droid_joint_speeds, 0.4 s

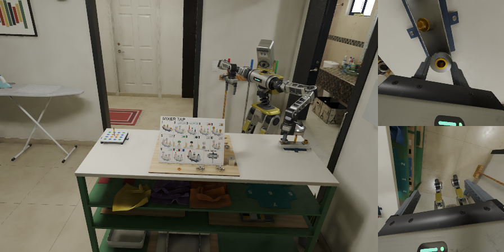R joints 108 13 -87 90 108 -96 79, 404 9 263, 0 0 -100, 0 -100 0, 110. L joints 41 100 -62 87 100 -70 111, 294 599 70, 0 0 -100, 83 56 0, 49. Torso joints 446. Base. Camera 1612 1721 927, -39 -81 -44, -91 42 3

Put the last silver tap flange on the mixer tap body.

[0.00, 0.00, 0.00, 0.00, 0.00, 0.00, 0.00, 0.00, -0.04, -0.05, -0.06, -0.03, -0.01, 0.10, 0.00, 0.62, 0.000, 0.000, 0.000, 0.000]
